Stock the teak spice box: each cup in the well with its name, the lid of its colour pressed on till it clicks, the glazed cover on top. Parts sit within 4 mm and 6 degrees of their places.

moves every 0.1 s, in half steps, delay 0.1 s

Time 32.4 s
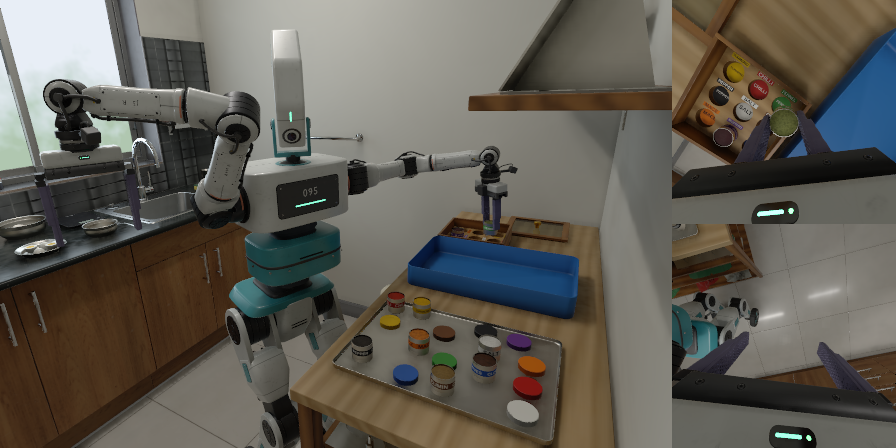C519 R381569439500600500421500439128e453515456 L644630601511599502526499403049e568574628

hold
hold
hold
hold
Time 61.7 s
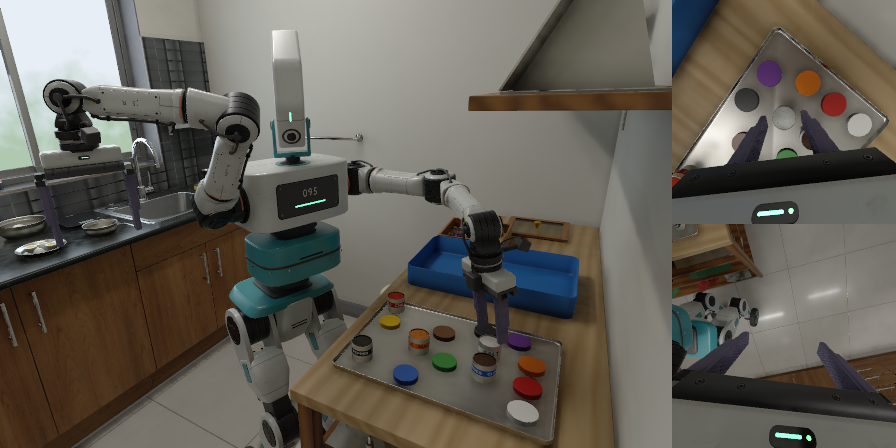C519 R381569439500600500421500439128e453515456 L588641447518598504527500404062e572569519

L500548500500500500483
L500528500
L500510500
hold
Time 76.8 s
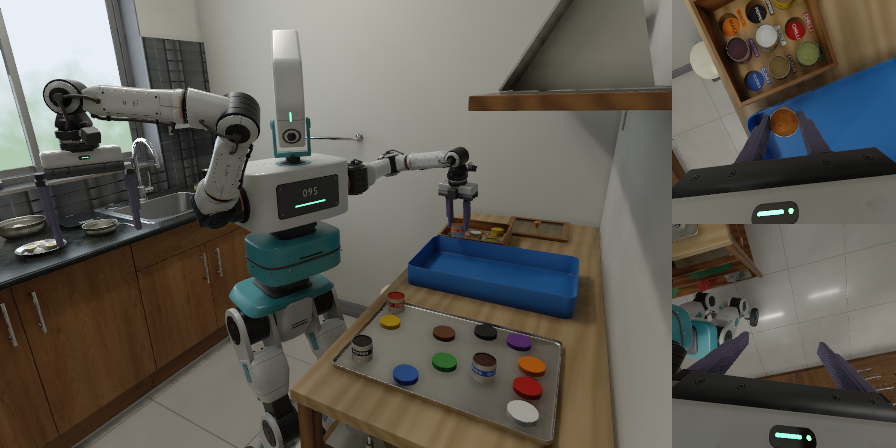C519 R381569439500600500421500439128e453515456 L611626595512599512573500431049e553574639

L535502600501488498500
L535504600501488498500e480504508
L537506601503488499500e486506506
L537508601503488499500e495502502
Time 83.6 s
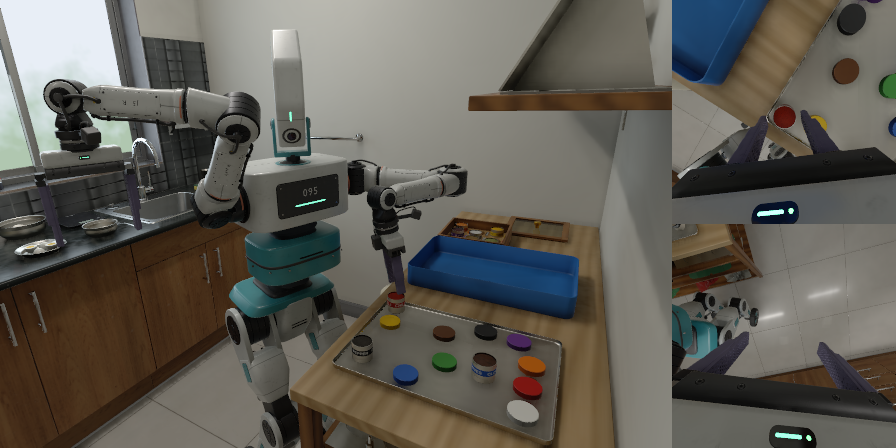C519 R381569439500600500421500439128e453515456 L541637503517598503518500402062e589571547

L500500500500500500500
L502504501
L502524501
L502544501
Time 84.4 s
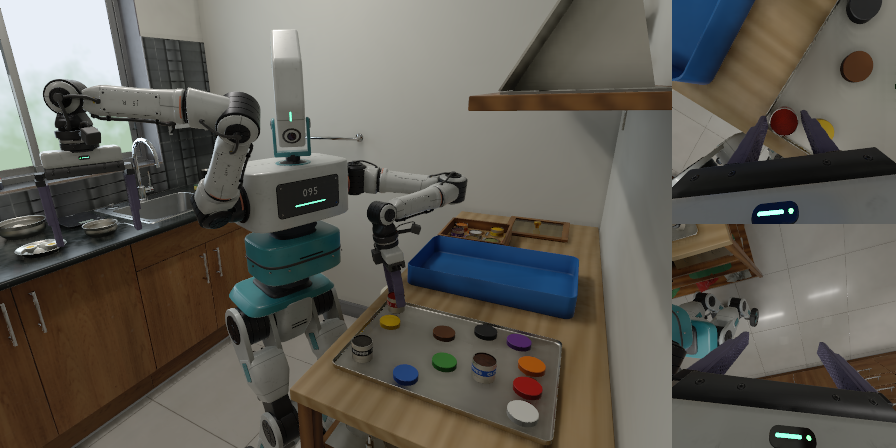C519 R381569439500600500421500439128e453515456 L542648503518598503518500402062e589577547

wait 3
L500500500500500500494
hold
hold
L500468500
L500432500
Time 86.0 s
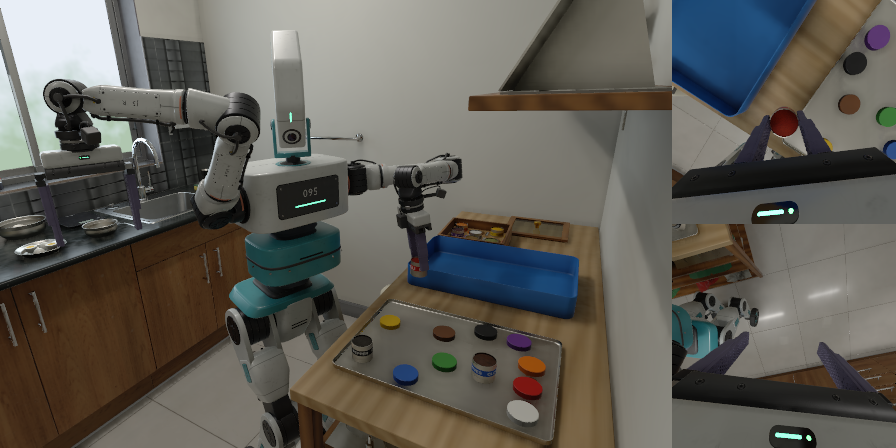C519 R381569439500600500421500439128e453515456 L565626516517599504521500402049e592569581

L596500550499496497500
L595500551
L593498555501496498500
L592498557
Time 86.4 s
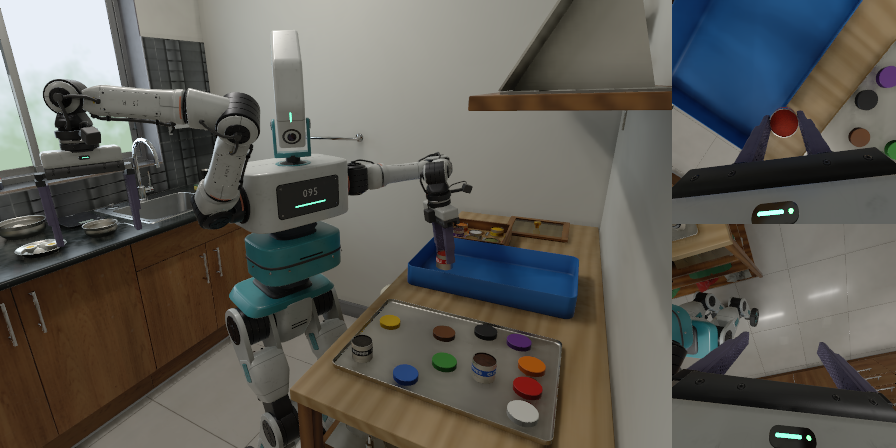C519 R381569439500600500421500439128e453515456 L586626528517599503523499403049e586571601

L589498559501498498500
L584500564501496498500
L582500569
L580500573501498498500
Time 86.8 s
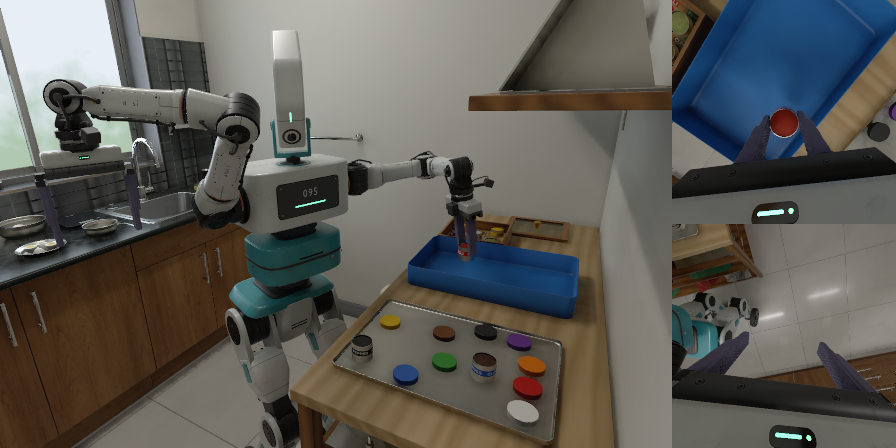C519 R381569439500600500421500439128e453515456 L606626542517598504526500403049e580572613

L574498577501496498500
L569498581
L565498586500498500500
L560500590500496500500
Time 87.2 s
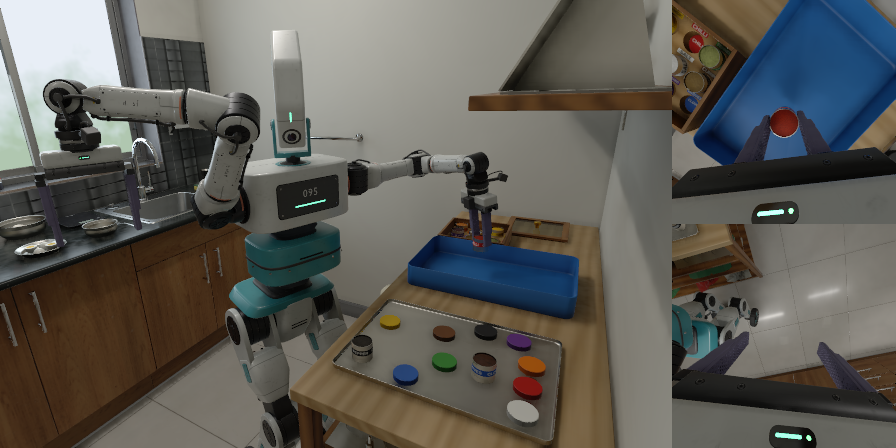C519 R381569439500600500421500439128e453515456 L620626557517598505528500404049e575572620

Re500498500 L558500591501496498500e475508528
L555500592
L550500594501498498500
L548504597501496498500
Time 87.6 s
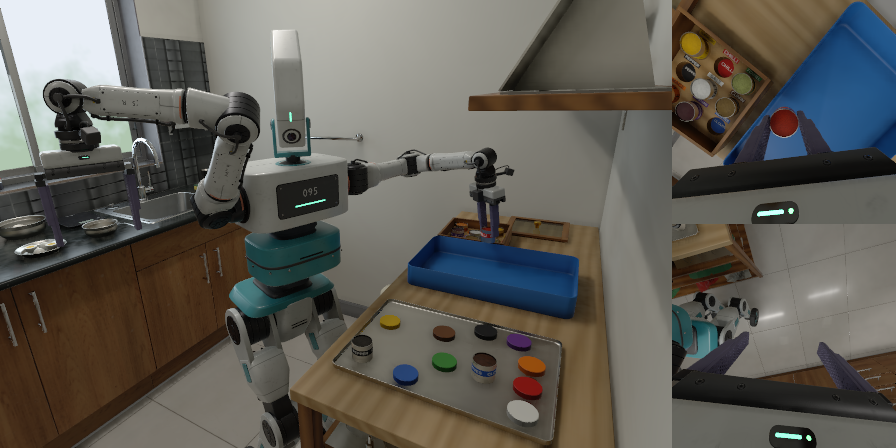C519 R381569439500600500421500439128e453515456 L633626577517599504530499405049e569572626

L548506597501496498500
L547508595503496499500
L547510595503496499500e503502499
L548510593e507504495
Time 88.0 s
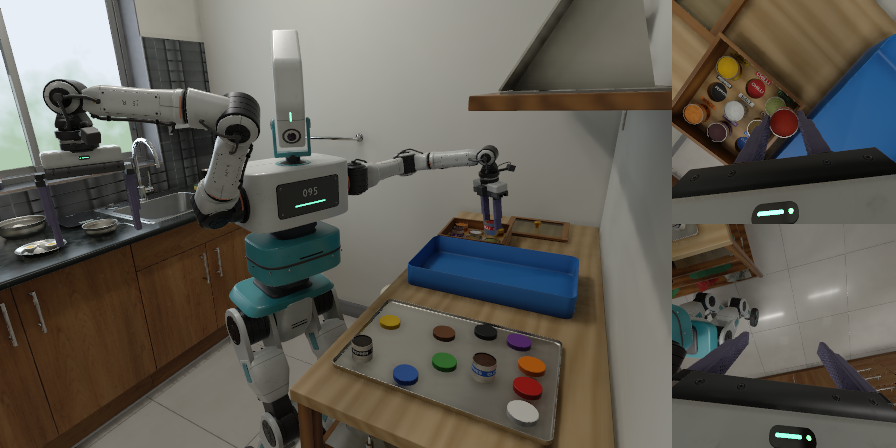C519 R381569439500600500421500439128e453515456 L644628599516599505532500405049e566572629

L546508578501498498500e512500490
L539506562e516498486
L522504533501498498500e512498490
Le504502496
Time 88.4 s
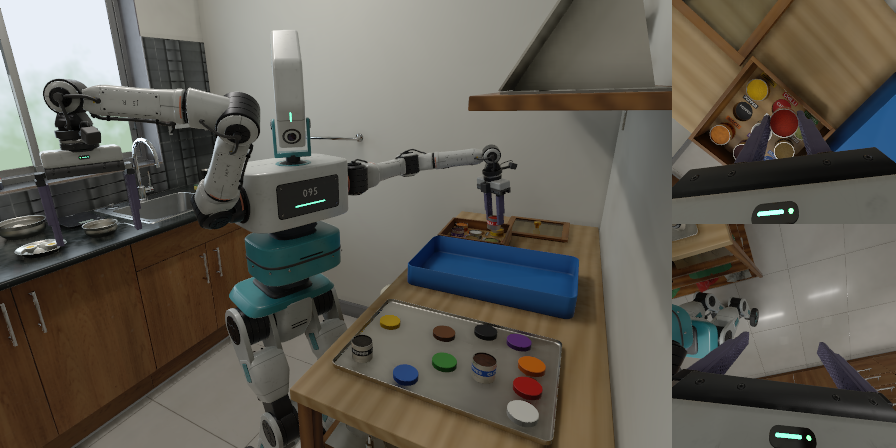C519 R381569439500600500421500439128e453515456 L653630617516599505534499406049e569572626

L501498498
hold
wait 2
L501500498
hold
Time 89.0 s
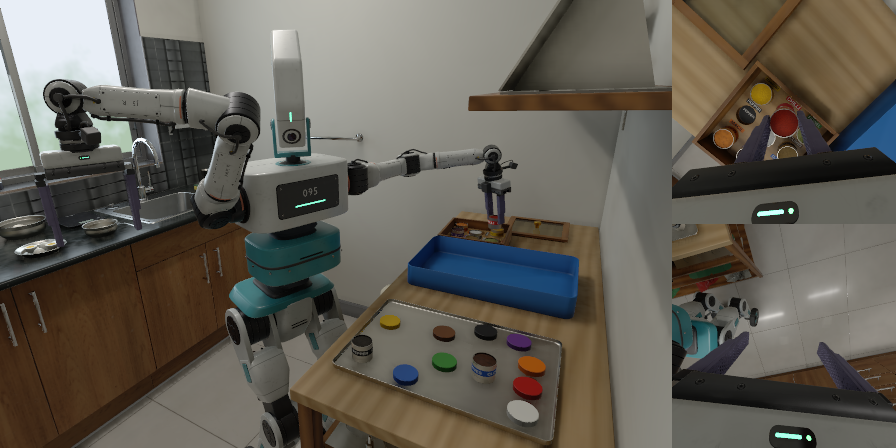C519 R381569439500600500421500439128e453515456 L654630618517598506534500406049e569572626

L501500498
hold
hold
hold
L502528501
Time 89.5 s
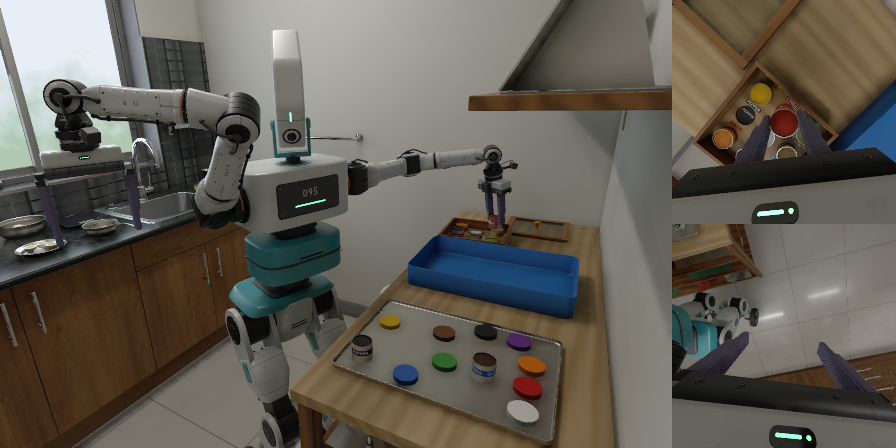C519 R381569439500600500421500439128e453515456 L655630618517598506534499406049e569572626

L504558502
L502564501
L500556500
L500546500
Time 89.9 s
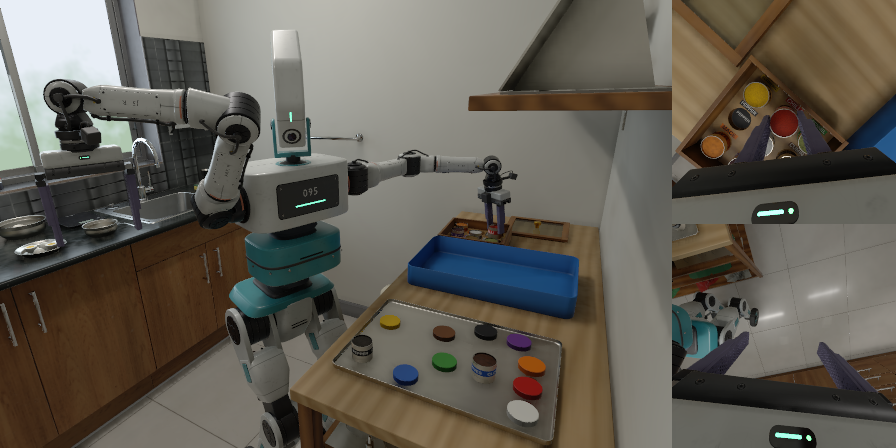C519 R381569439500600500421500439128e453515456 L655643618517598506534500406049e569572626

L500536500500500500510
L500520500500500500507
hold
hold
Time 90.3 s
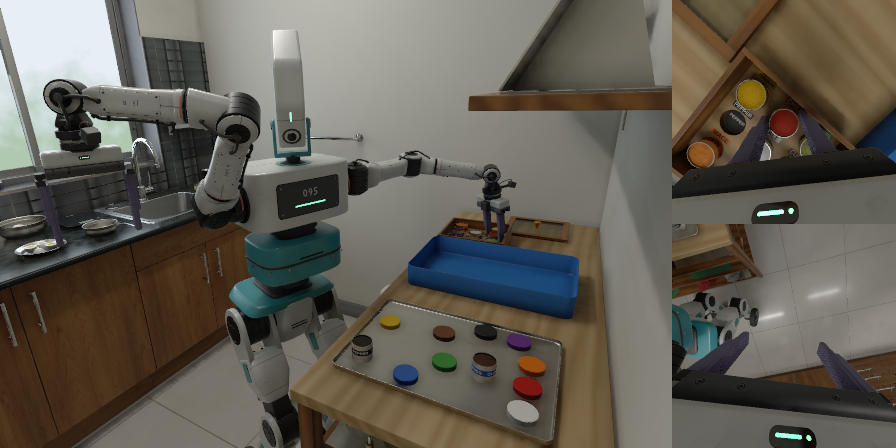C519 R381569439500600500421500439128e453515456 L655648618517598506535500406059e570572626

L500500500
hold
hold
hold
hold
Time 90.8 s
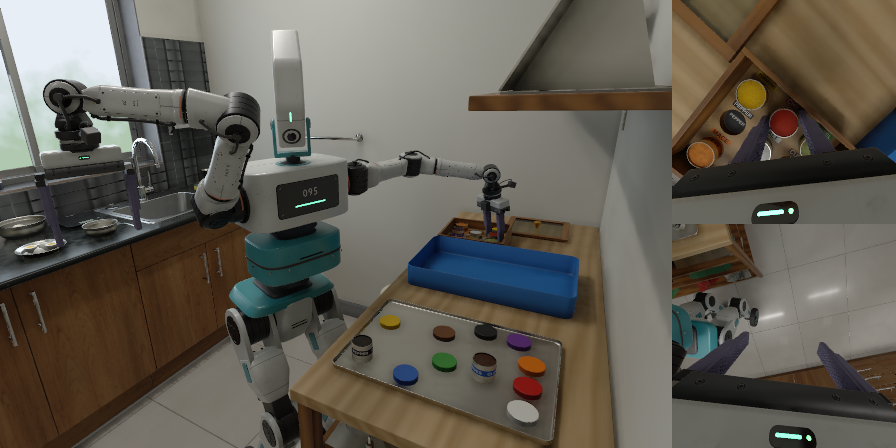C519 R381569439500600500421500439128e453515456 L655648618517598506535500406056e570572625

hold
L500468500
L497436496500502500500
L491422482500506500500e494502508
L484424461500510500506e494504508
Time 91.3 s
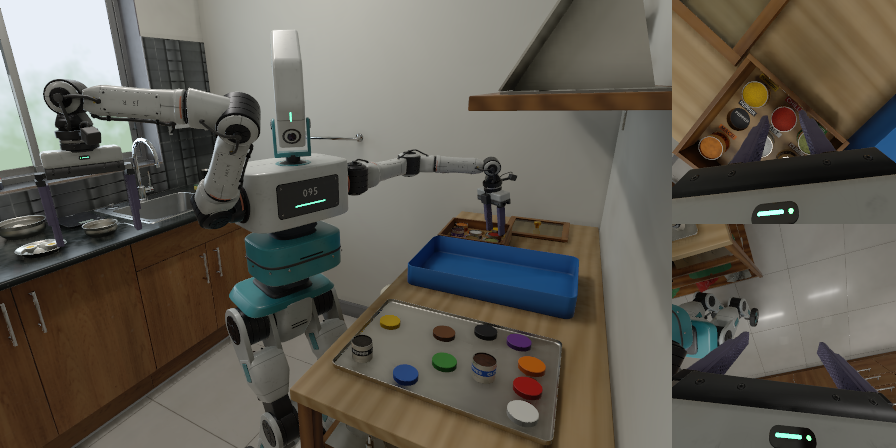C519 R381569439500600500421500439128e453515456 L654639617517598505533500406056e569572626

L473454433500510500500e492502507
L466486412500510500500e492500507
L462502401500512500500e499500502
L460504400500512500500e504500497
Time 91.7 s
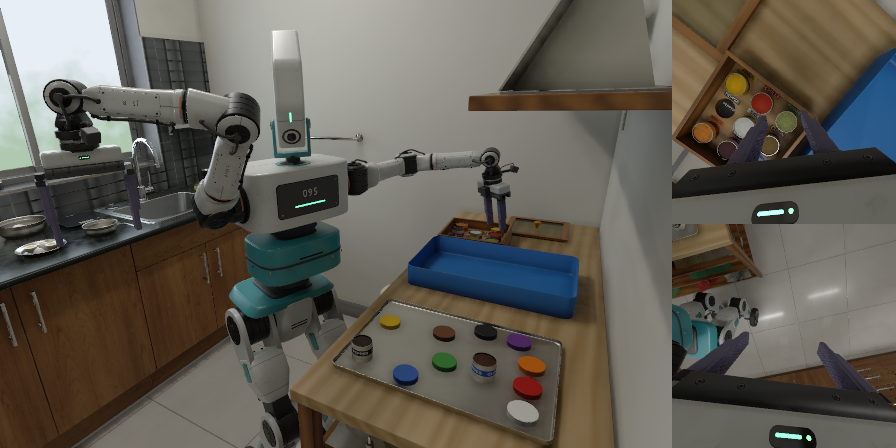C519 R381569439500600500421500439128e453515456 L647630598519598504524500403062e567572628

L457504401500512500500e511500492
L459504402499512502500e515498487
L460502400497512501500e519498480
L460502400497512501500e522498478
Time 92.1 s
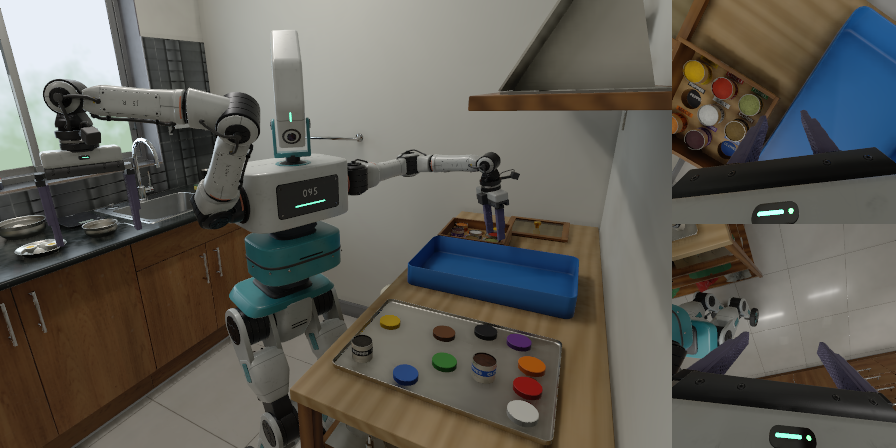C519 R381569439500600500421500439128e453515456 L638631576519598503516500401062e570572625

L460502400500512500500e528500471
L460504400500512500500
L461502403498512499500
L461502403497510501500
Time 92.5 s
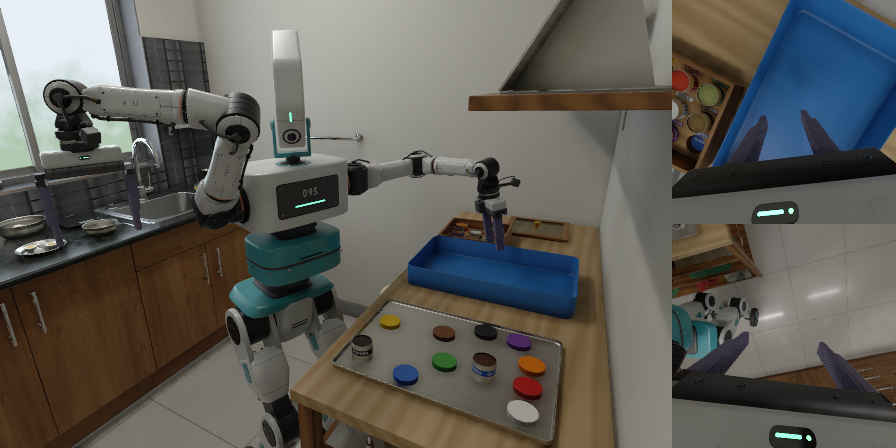C519 R381569439500600500421500439128e453515456 L629631554520598501507500400062e577572618

L459502402499510502500
L459502402500512500500
L462502401498512499500e533496438
Re501498498 L462502401498512499500e531492433
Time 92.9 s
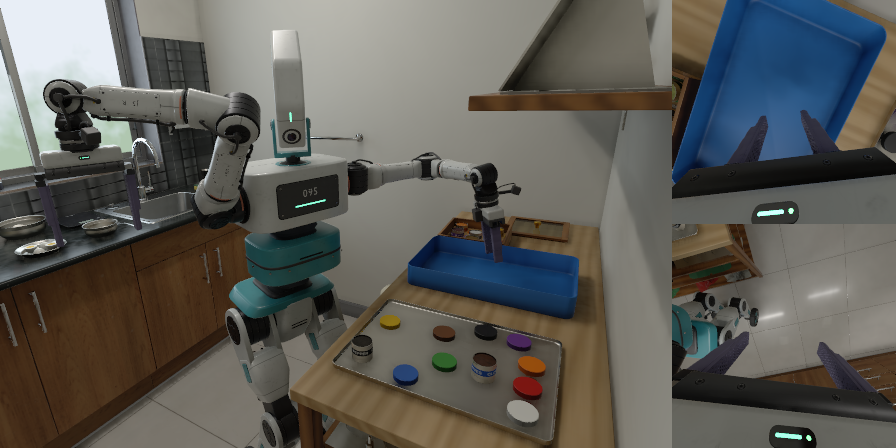C519 R381569439500600500421500439128e453515456 L621632532520598499498499400062e585572604

L459504402500512500500
L459502402500512500500
L461502403498512499500
L461502403498512499500
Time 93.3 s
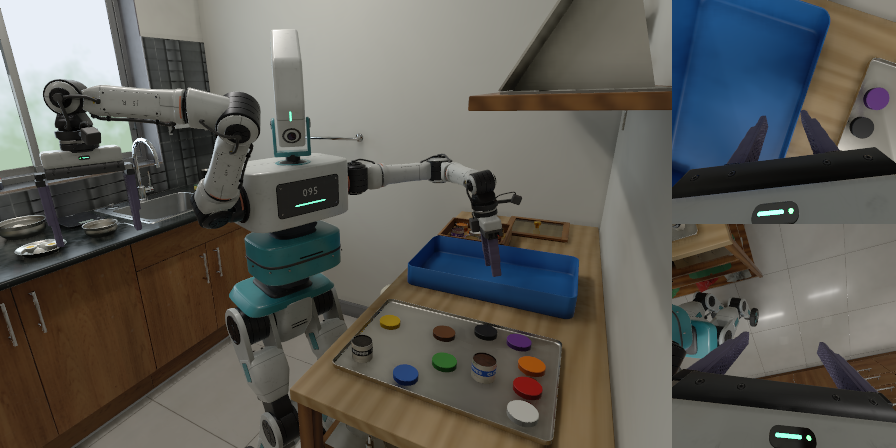C519 R381569439500600500421500439128e453515456 L612633510521598497489500401062e591571587

L460504400498512499500
L460504400500512500500e505492409
L459504402500512500500
L459502402498510499500
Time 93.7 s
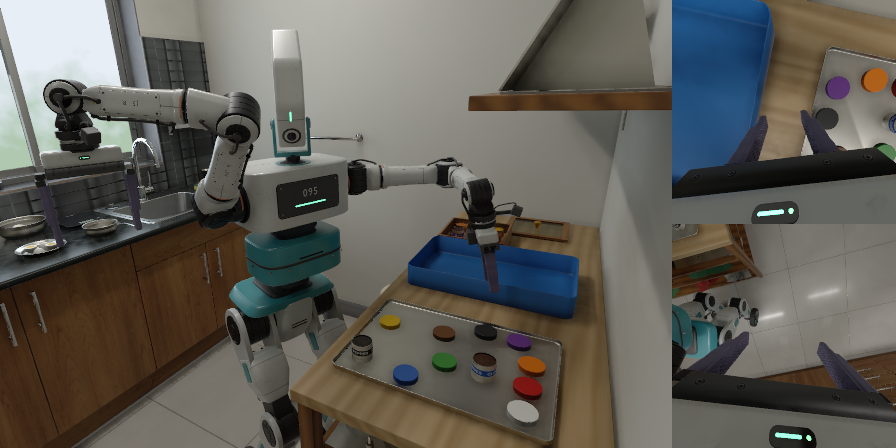C519 R381569439500600500421500439128e453515456 L604633491521598496481500402062e592571571

L461506403498510499500
L461506403498512499500
L459504402498512499500
L460504400498512499500
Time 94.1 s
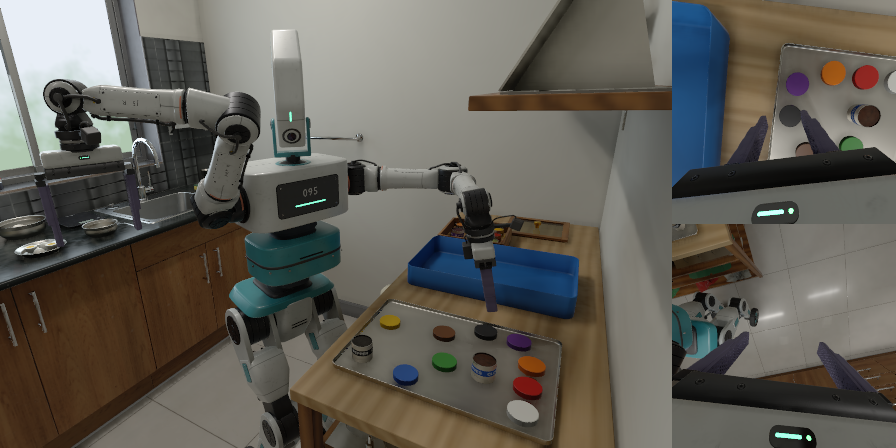C519 R381569439500600500421500439128e453515456 L595634469520598494473500404062e590571550

L462506401499512497500
L461506403499512497500
L459504402498512499500
L460504404498512499500
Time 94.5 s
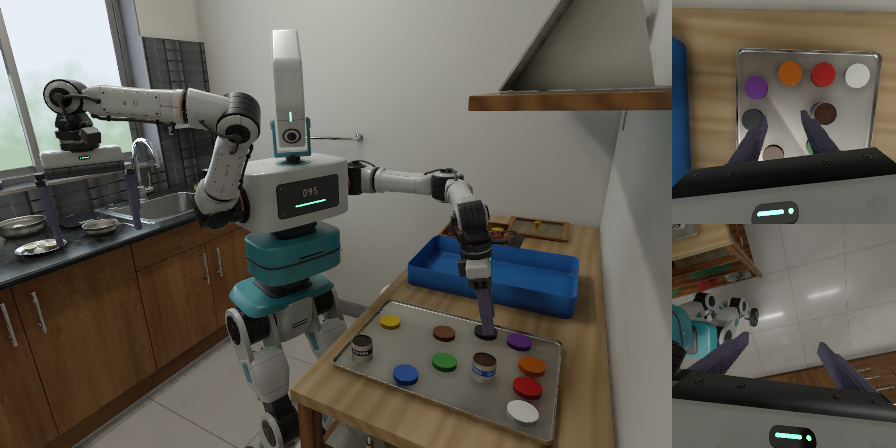C519 R381569439500600500421500439128e453515456 L586636447521598493465501406062e581571529

L466506416498510499500
L475504434498508499500
L487502462
hold
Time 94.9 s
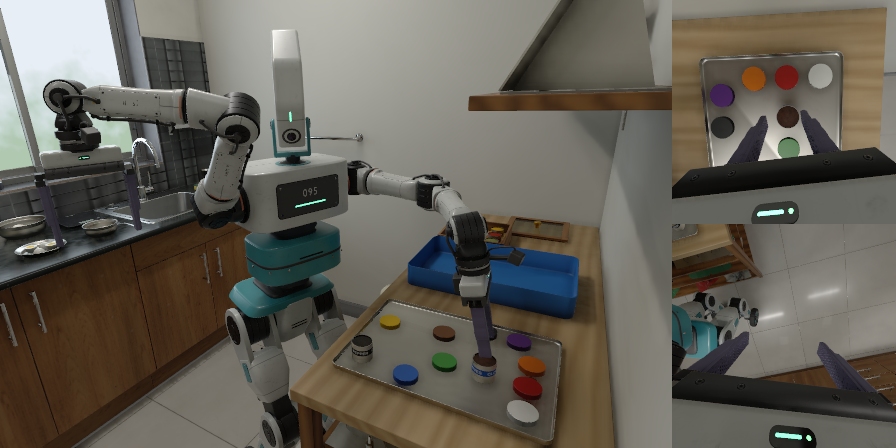C519 R381569439500600500421500439128e453515456 L579636430520598491458500409062e566572513

hold
hold
hold
hold
L499526497
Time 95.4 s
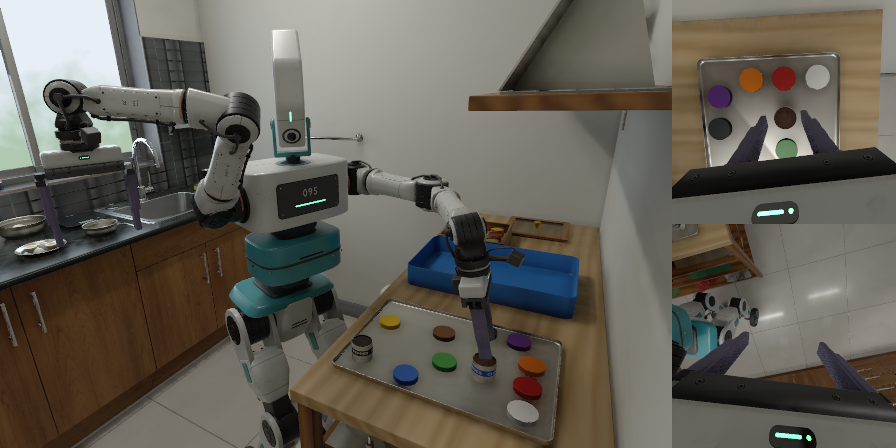C519 R381569439500600500421500439128e453515456 L579637430520597491458500409062e565572512

L499550497
L499556497
L500546500499500497483
L500528500
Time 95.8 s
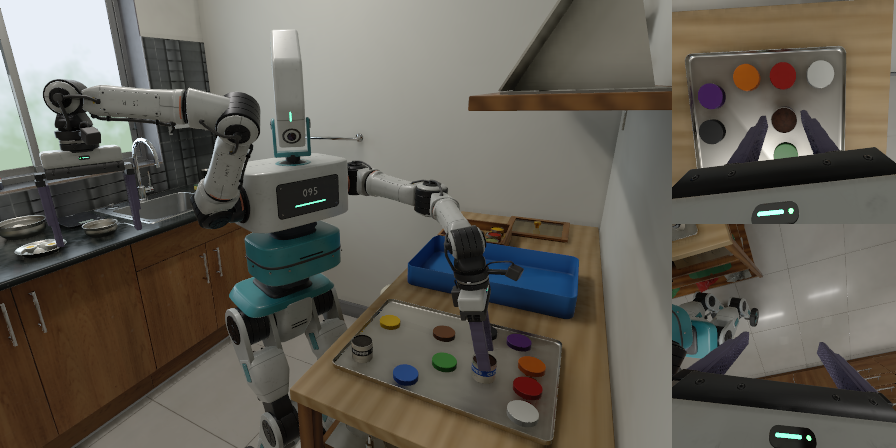C519 R381569439500600500421500439128e453515456 L579646430520597491458500409062e564577511

L500510500500500500500
hold
hold
hold
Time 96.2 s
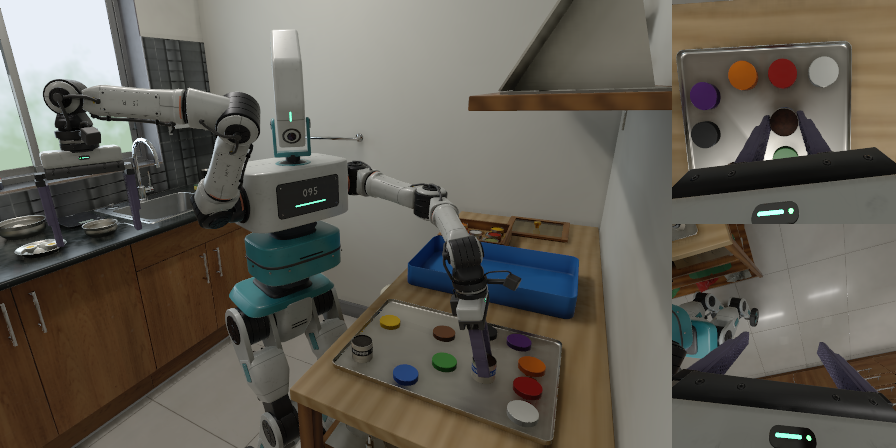C519 R381569439500600500421500439128e453515456 L579649430521597491458500409049e564578511

hold
L500500500500500500494
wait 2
L500466500
L499430502
L501408512500496500500
L505408527500494500500
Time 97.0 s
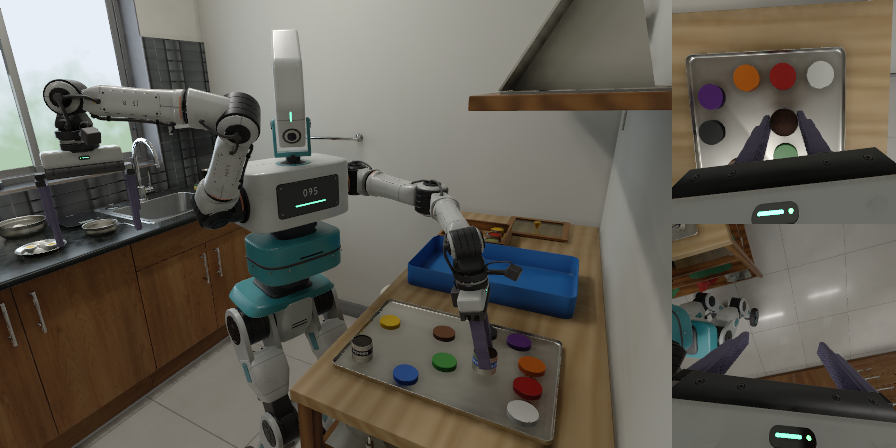C519 R381569439500600500421500439128e453515456 L579641430521597490458500409049e565574511

L511432559499492502500
L518464589501488503500
L522488605502488501500
L520498608502490501500
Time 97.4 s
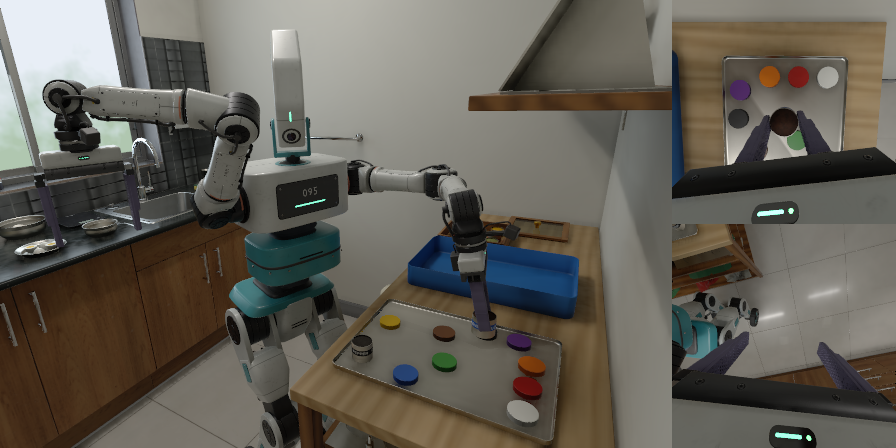C519 R381569439500600500421500439128e453515456 L581626442522597491464499407049e575567523

L519502610502488501500
L519502610502488501500
L519502610502488501500
L521502611502488501500
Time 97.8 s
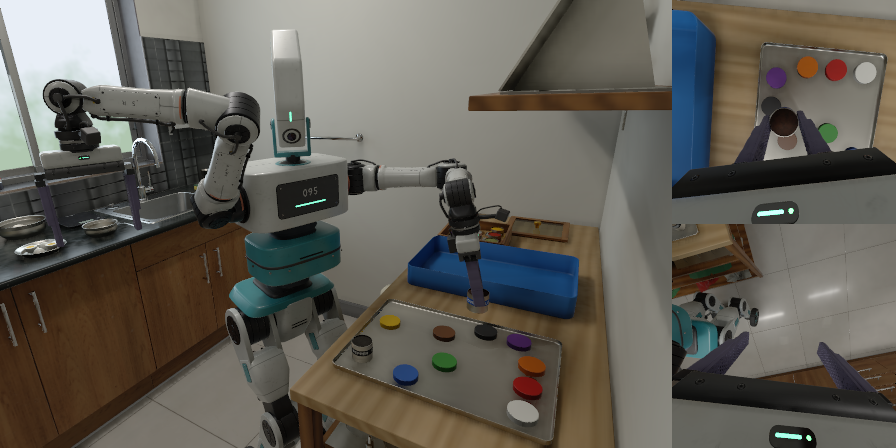C519 R381569439500600500421500439128e453515456 L586626466523597493472499404049e587567544

L522502609502488501500
L520502608504488502500
L519502610504490502500
L519502610502490501500
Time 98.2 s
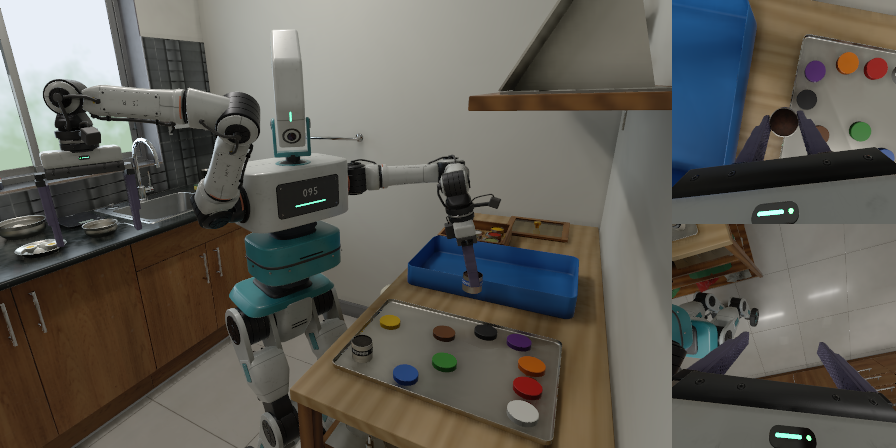C519 R381569439500600500421500439128e453515456 L590626490523597495481499402049e592568566

L520502608502488501500
L520502608502488501500
L520502608502488501500
L522500609502488501500
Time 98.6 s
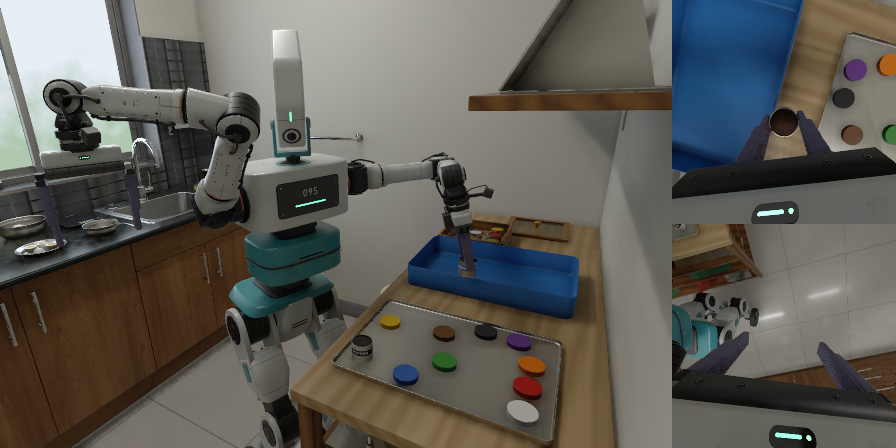C519 R381569439500600500421500439128e453515456 L595626514523597497489499401049e590570590

L522500609502490501500
L520500608500490500500
L518500607500488500500
L521500606502488501500
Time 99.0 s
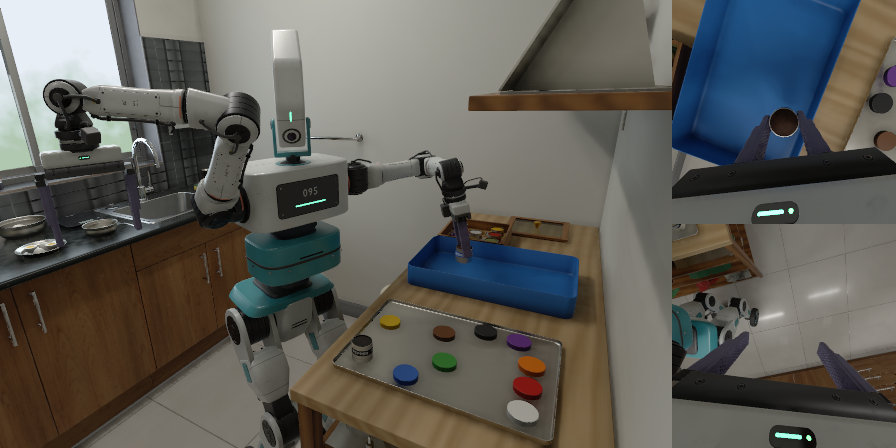C519 R381569439500600500421500439128e453515456 L599626538523597498497499400049e579571614

Re498500499 L521500606503490499500e430514575
L520500608503488499500
L520500608500488500500
L520498608500488500500
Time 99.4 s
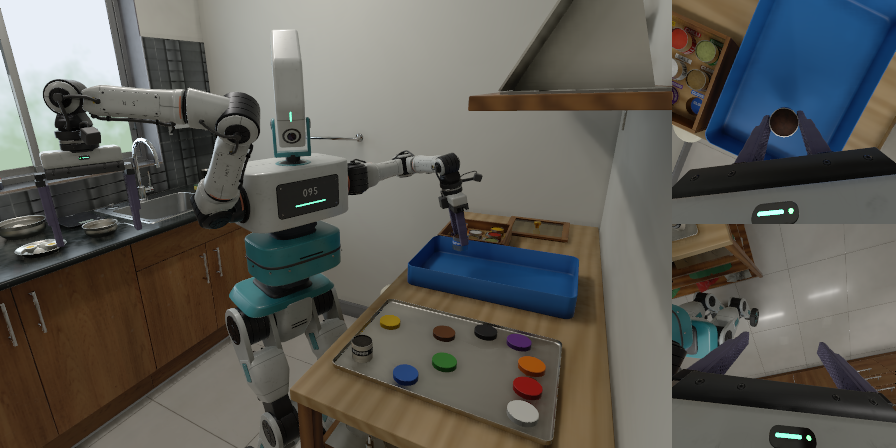C519 R381569439500600500421500439128e453515456 L604626565523597501507499400049e559574635

L520498608503490499500e428512542
L520500608503490499500e432514533
L521502606500488500500e438510527
L521502606500488500500e442506523
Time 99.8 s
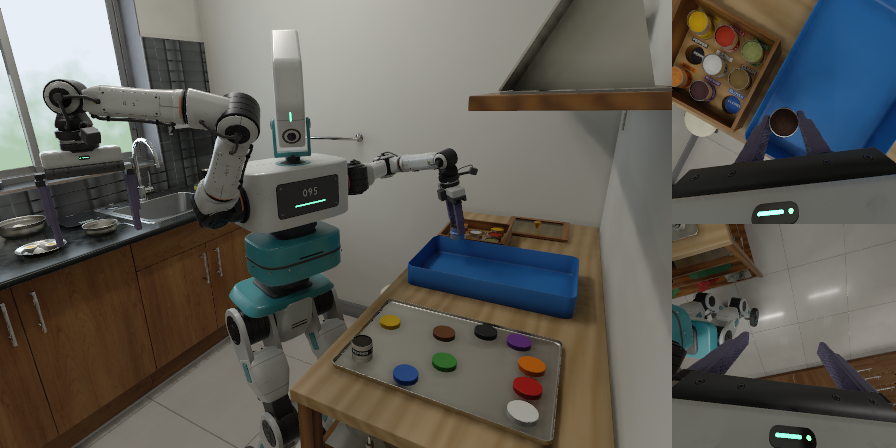C519 R381569439500600500421500439128e453515456 L609626589523597503515499401049e543577643

L520504608503488499500e452506516
L520510604503488499500e458506513
L516514590502490501500
L513514573500492500500
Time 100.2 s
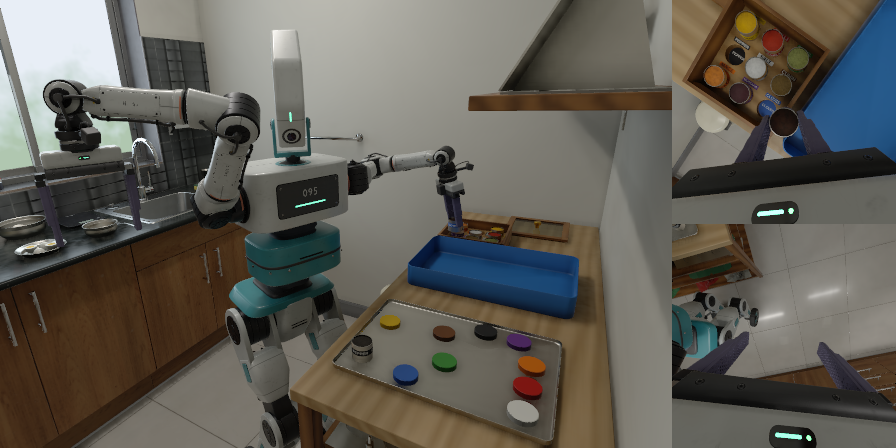C519 R381569439500600500421500439128e453515456 L613628610522597504523499403049e535578646

L508510542501496498500
hold
hold
hold
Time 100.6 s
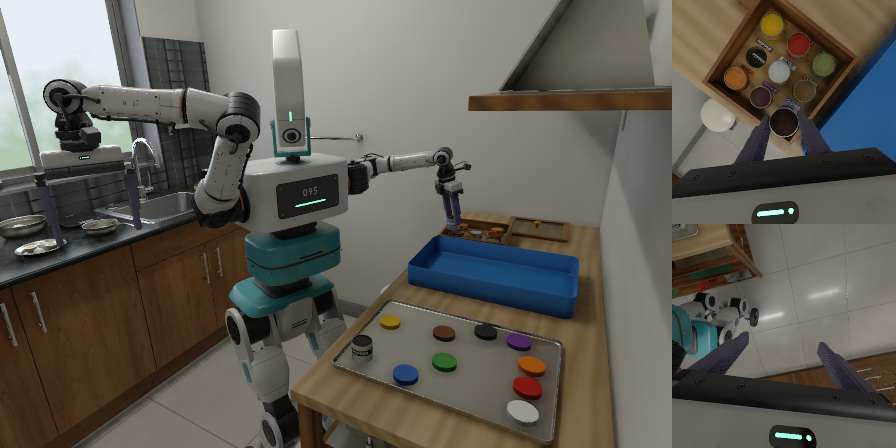C519 R381569439500600500421500439128e453515456 L614630620522597505526499403049e532578646

L501528498
L504556497e498514499
L503562499e498514499
L500556500e496510500
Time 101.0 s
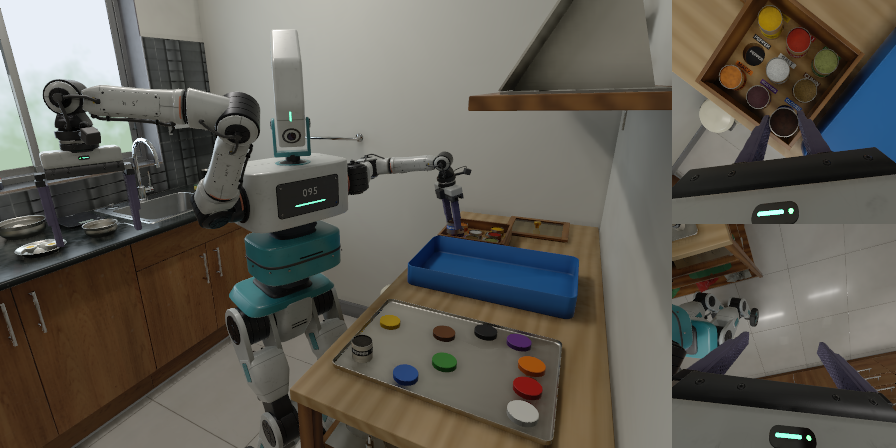C519 R381569439500600500421500439128e453515456 L615636620522597506526500403049e531579646

L500546500e498510499
L500536500500500500510e498510499
L500520500500500500507
L500506500
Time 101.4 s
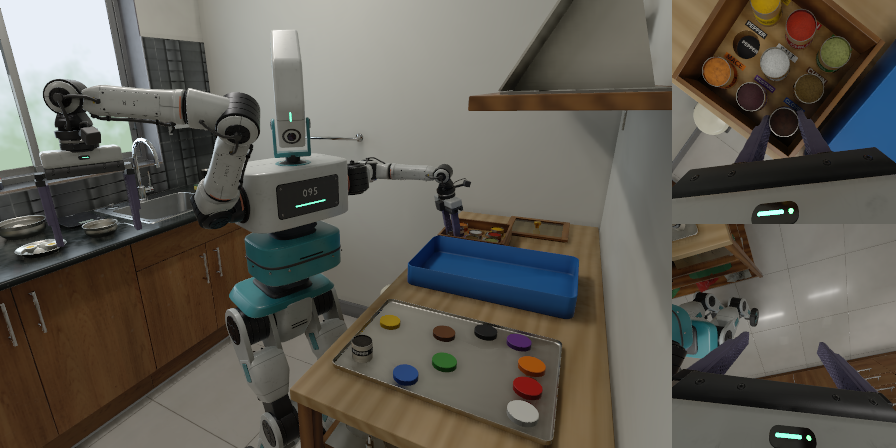C519 R381569439500600500421500439128e453515456 L615647620522597506526500403049e531581646

hold
hold
hold
hold
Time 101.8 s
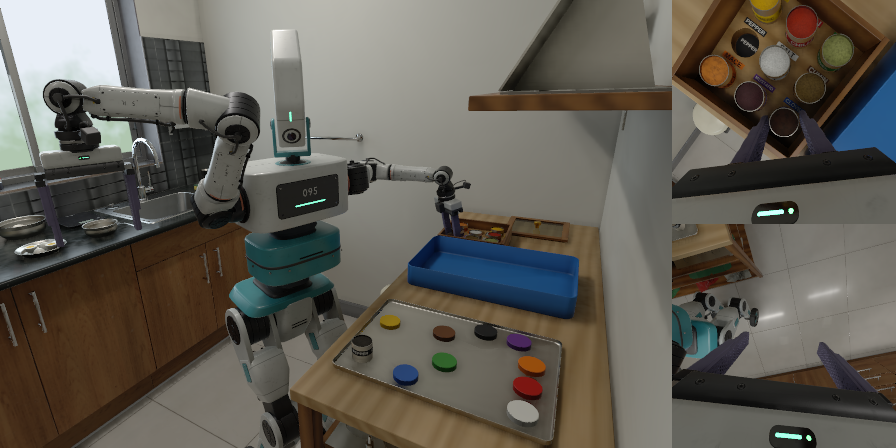C519 R381569439500600500421500439128e453515456 L615648620522597506526500403056e531582646

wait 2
L500468500
L497436496
L492422480500504500500e507490499
L484424461500506500506
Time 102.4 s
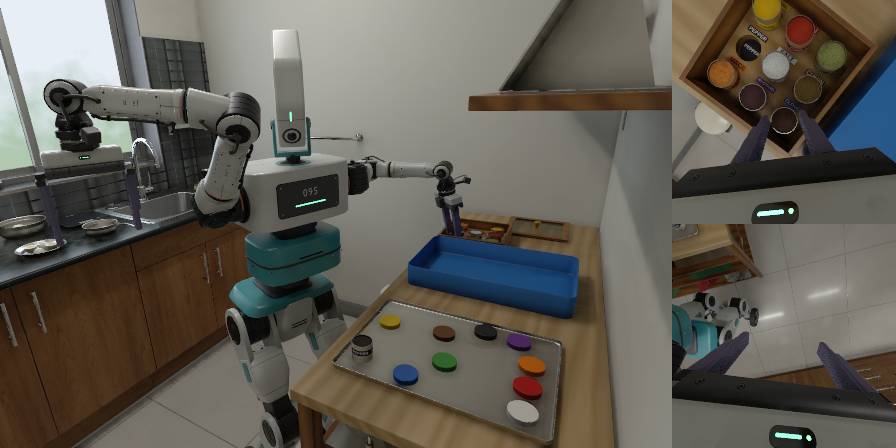C519 R381569439500600500421500439128e453515456 L615641620522597505526500403056e531579646

L477454433501506503500
L472488408501506503500e533494492
L471502396499506502500e536500491
L473504397499506502500e544498488
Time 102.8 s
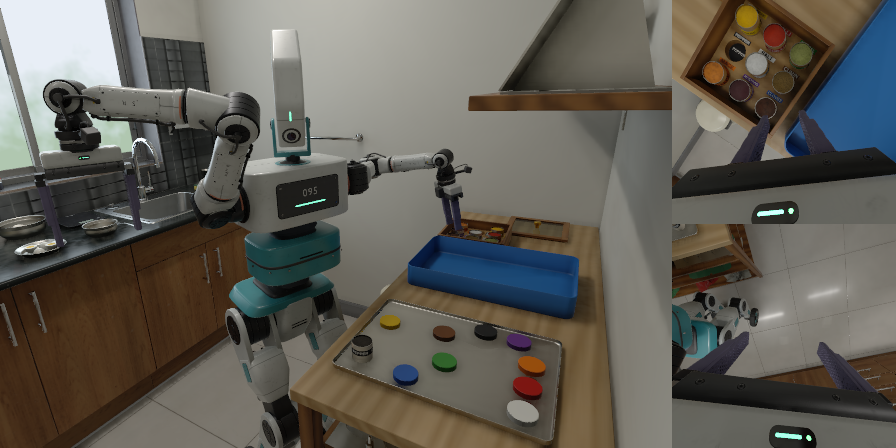C519 R381569439500600500421500439128e453515456 L609630602522597505521500402060e537578645

L474504395499506502500e556494481
L474504395499506502500e564494474
L475502396499508502500e570492467
L473504397499508502500e572490462
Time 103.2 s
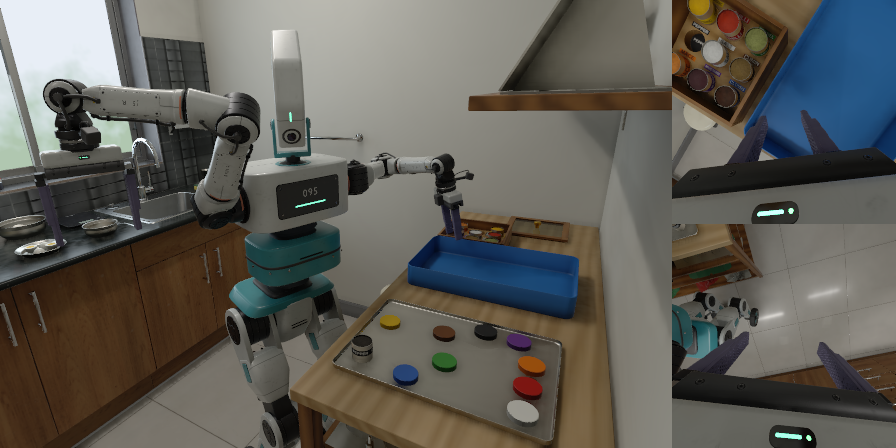C519 R381569439500600500421500439128e453515456 L604631582521598504517500402062e548577641

L470504398497506501500e576486450
L470502398499506502500e578490441
L467502399499506502500
L465502400497506501500
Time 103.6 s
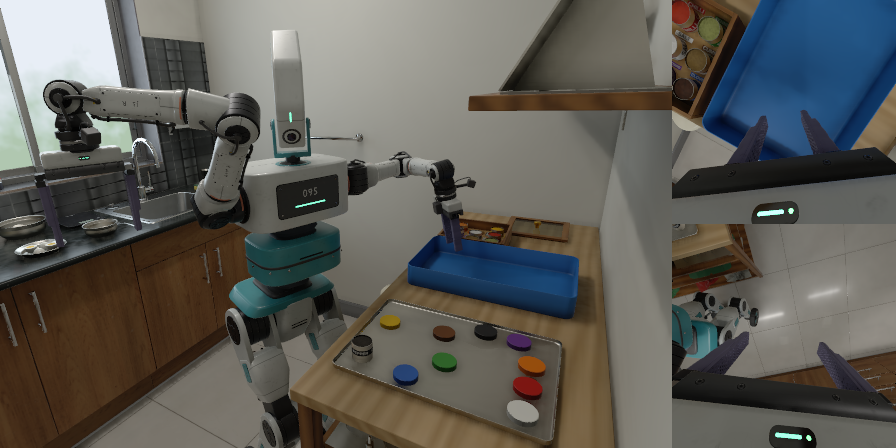C519 R381569439500600500421500439128e453515456 L597632560521598503512501401062e565574630

L459504402497508501500
L457502401499508502500
L454504404499506502500
L451504405499506502500
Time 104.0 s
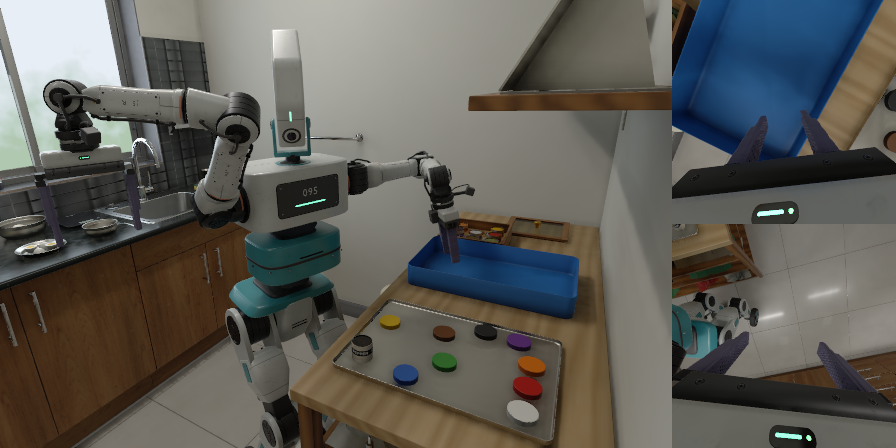C519 R381569439500600500421500439128e453515456 L589632538521598502507501400062e581571611

L448502407497508501500
L444504410497508501500e529488392
L440504414499506502500
L437502415499506502500
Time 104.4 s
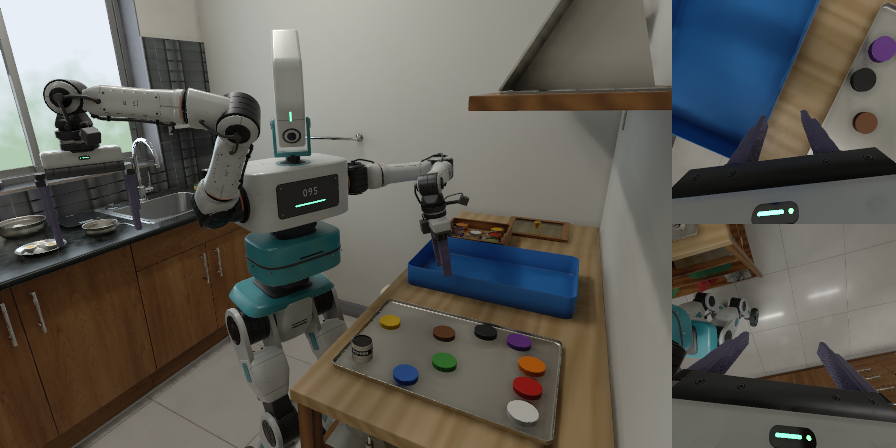C519 R381569439500600500421500439128e453515456 L576633515520598501502501400062e592569580

L434504416499506502500
L431506419499508502500
L427504422497508501500
L426504423497506501500
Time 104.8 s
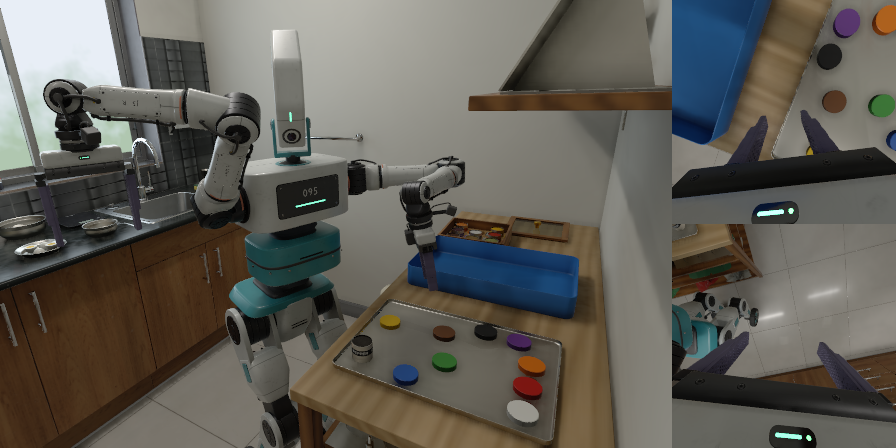C519 R381569439500600500421500439128e453515456 L563634498519598500497501400062e592568560

L425504425499506502500e466494396
L423504426499508502500
L422504428497508501500
L422506428497506501500
